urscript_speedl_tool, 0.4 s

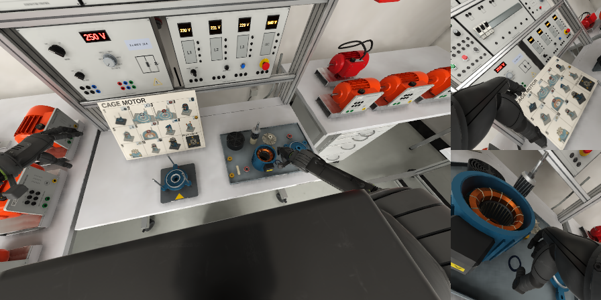R 274 682 341, 0 100 0, -9 0 100, 25, tips 13 13 90, 13 66 91, 5 37 63, -8 34 56, -17 33 50. L -450 383 225, 9 91 41, -20 42 -88, 81, tips 13 10 103, 18 -89 104, 3 -90 105, -11 -90 102, -24 -88 86. Base. Camera 720, 0 86 50, 100 0 0

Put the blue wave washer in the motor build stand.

speedl(in_tool([-0.001, 0.001, 0.007, 0.00, 0.00, 0.00]), a=5) # right
rq_move(175) # right
set_thumb([0.000, 0.000, 0.000]) # right
set_index([0.000, 0.000, 0.000]) # right
set_middle([0.000, 0.000, 0.000]) # right
set_ring([0.000, 0.000, 0.000]) # right
set_little([0.000, 0.000, 0.000]) # right
speedl(in_tool([0.000, 0.000, 0.000, 0.00, 0.00, 0.00]), a=5) # left
rq_move(0) # left
set_thumb([0.000, 0.000, 0.000]) # left
set_index([0.000, 0.000, 0.000]) # left
set_middle([0.000, 0.000, 0.000]) # left
set_ring([0.000, 0.000, 0.000]) # left
set_little([0.000, 0.000, 0.000]) # left
set_base([0.000, 0.000, 0.000])
